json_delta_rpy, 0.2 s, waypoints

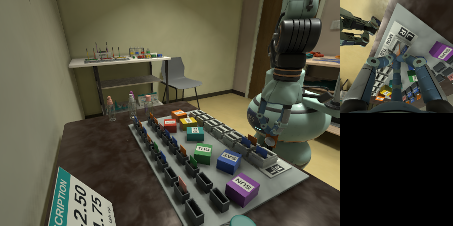R 233 279 121, 0 0 -100, 97 24 0, 0, tips 0 -8 147, 6 5 146, -6 5 146. Base. Camera 607 656 376, -17 -90 -40, -98 19 -3

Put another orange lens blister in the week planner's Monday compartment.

{"arm": {"position": {"x": 0.8, "y": -0.6, "z": -13.0}, "rotation": {"roll": 0.0, "pitch": 0.1, "yaw": 0.3}, "thumb": {"thumb_x": 0.0, "thumb_y": 11.0, "thumb_z": -5.6}, "index": {"index_x": -11.6, "index_y": -8.5, "index_z": -7.1}, "middle": {"middle_x": 11.3, "middle_y": -7.7, "middle_z": -7.3}}}
